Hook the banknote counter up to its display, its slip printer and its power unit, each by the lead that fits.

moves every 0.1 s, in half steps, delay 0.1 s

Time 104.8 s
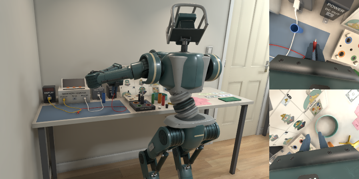C514 R540573636505596526598500481028e612527626 L462598594490597524591500541010e442554509

L455520563
L459518547
L465516535
L480510518
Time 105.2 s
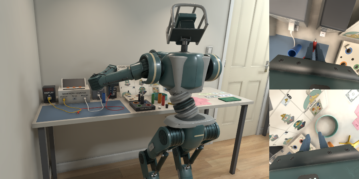C514 R540572636505596526598500481028e612527626 L453602606492596525595500533010e444559519

L492502506
hold
hold
hold
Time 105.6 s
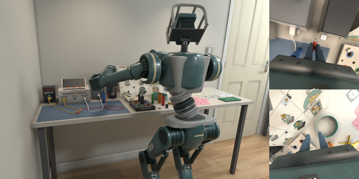C514 R540572636505596526598500481028e612527626 L452602608491596525594500533010e444560520

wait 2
L512506506498500500500
L522514514
L532518523
L537518525
